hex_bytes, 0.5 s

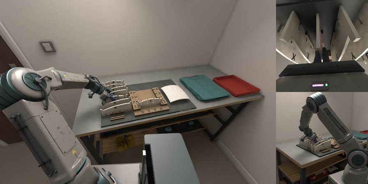R -165 530 564, 61 78 15, -23 0 97, 4. Base. Head -93 39. Camera 592, 0 63 77, 100 0 0

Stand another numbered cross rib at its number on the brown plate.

71E7FE707800800800FFF800800800800800
